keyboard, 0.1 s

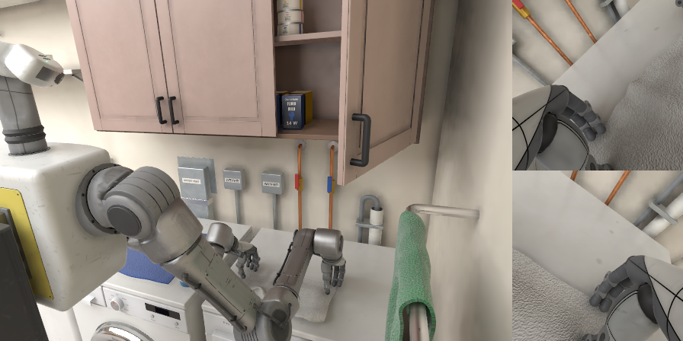R 209 733 907, -7 99 -13, 47 15 87, 37, tips 14 23 134, 25 76 135, 7 77 135, -11 79 131. L -68 736 1011, 2 100 3, -62 3 -78, 40, tips 14 -23 134, 25 -79 136, 7 -79 136, -12 -79 132. Camera 754, -2 32 95, 100 5 0

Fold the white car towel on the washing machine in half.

R> d1 r1 w1 i2 l1 z9 index 0 2 1 L> thumb 0 1 1
